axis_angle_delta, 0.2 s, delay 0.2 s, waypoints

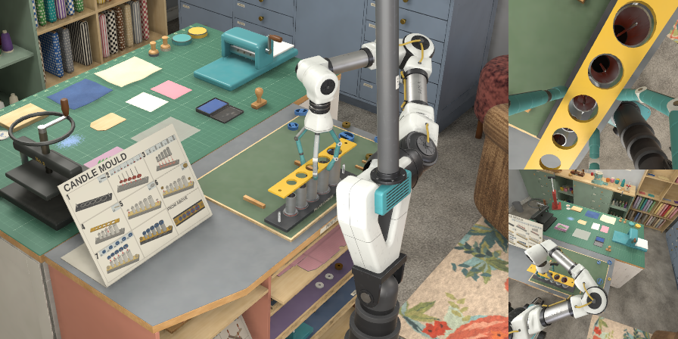R 348 -167 991, -1 0 -100, -100 -2 1, 68, tips 0 -44 199, 32 21 199, -33 21 199. Base. Camera -770 1438 2275, 54 -64 -55, -76 -65 1

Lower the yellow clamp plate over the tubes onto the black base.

position: 0.0 0.0 -0.3; rotation: -0.19 -0.20 0.96 0.8; gripper: 5.3; thumb: 0.0 0.6 -0.1; index: -0.2 -0.4 -0.1; middle: 0.3 -0.4 -0.1
base: 0.0 0.1 0.0
